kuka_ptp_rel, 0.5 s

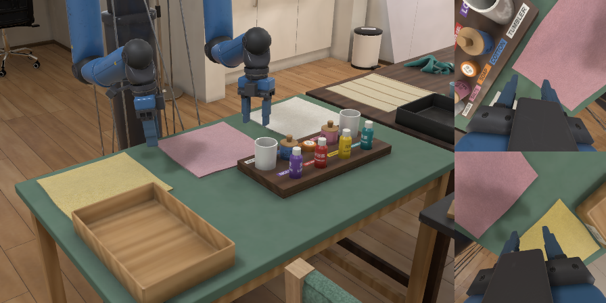R joints -3 -12 129 3 -110 -53, 366 -192 862, 12 5 -99, 83 -55 7, 50. L joints -16 -2 117 2 -109 -47, 419 113 853, 10 -7 -99, -89 -44 -6, 50. Torso joints 671. Base. Camera 1490 -761 1458, -72 52 -46, 59 81 -1

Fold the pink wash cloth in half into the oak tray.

R: PTP_REL {A1 -12.17, A2 0.68, A3 -4.50, A4 -1.75, A5 -0.18, A6 -7.52}
L: PTP_REL {A1 -2.82, A2 -4.03, A3 0.96, A4 -1.21, A5 -1.15, A6 -14.10}
